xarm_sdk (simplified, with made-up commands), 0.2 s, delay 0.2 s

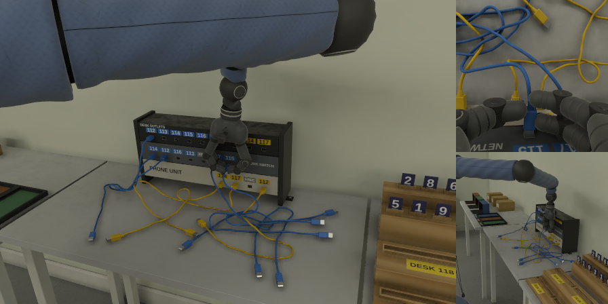R 790 -343 117, 3 14 -99, 6 99 14, 5, tips 0 -17 159, 15 6 159, -15 14 161. Base. Camera -197 -680 624, 87 29 -39, 30 -95 -4
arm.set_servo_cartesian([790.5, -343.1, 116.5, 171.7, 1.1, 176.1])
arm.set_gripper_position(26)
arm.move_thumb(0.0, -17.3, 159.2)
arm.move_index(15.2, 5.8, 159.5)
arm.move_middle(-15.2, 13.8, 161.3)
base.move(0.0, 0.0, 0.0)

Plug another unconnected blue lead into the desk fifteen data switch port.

arm.set_servo_cartesian([796.4, -343.9, 116.0, 173.1, 1.4, 176.2])
arm.set_gripper_position(0)
arm.move_thumb(0.0, 3.9, 145.2)
arm.move_index(15.2, -9.2, 149.7)
arm.move_middle(-15.2, -5.0, 149.6)
base.move(0.1, 0.0, 0.0)
